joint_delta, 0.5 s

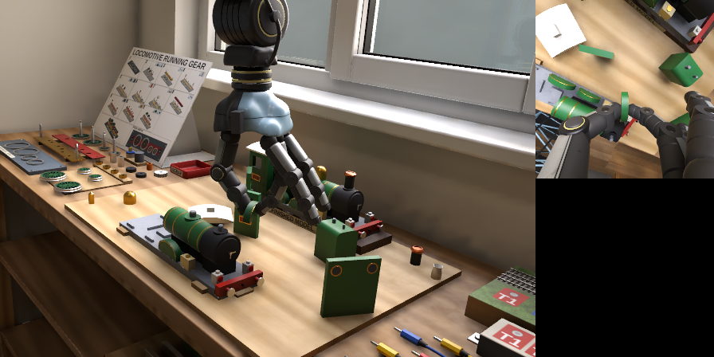R joints 21 31 18 121 -26 28 66, 623 -68 113, 6 -6 -100, 66 -74 8, 5, tips 0 -16 175, 30 104 172, 0 13 177, -30 104 172. Torso joints 477. Camera 260 -745 397, 47 83 -30, 88 -47 7

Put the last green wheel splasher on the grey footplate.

R570432654662395444192495t500509496i500492504m500485494r500492504
